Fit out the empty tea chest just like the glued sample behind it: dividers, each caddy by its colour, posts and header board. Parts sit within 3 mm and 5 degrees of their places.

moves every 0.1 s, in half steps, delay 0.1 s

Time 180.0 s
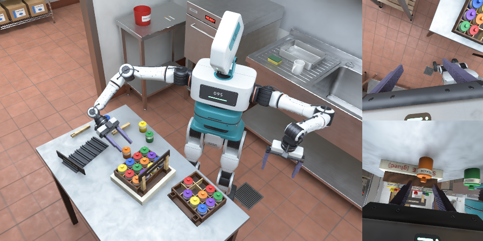C543 R441828542571546447560500580060e438762627 L628790474500600500406500535128e682744522

R503502502524486533500
R503502502526484540500
R501502503526482544500
R498502503525480546500
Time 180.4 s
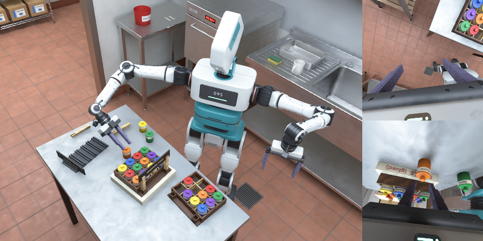C543 R442828542561571465550500586042e438759628 L628790474500600500406500535128e682744522

R495502504524482547500
R496498502521482548500
R496496502519482547500
R493496503519482547500
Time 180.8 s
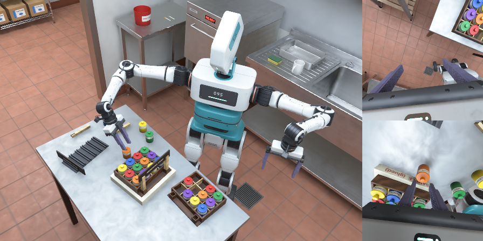C543 R442827543535592485538501593042e438756625 L628790474500600500406500535128e682744522

R492496502517482546500e500476468
R493496500513484542500
R496502499509490530500
R498512499506494516500
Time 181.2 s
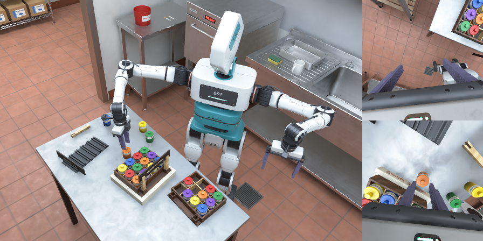C543 R440827543505600498526501597042e438752619 L628790474500600500406500535128e682744522

R500512500503496507500
R500504500
hold
hold
R499514502
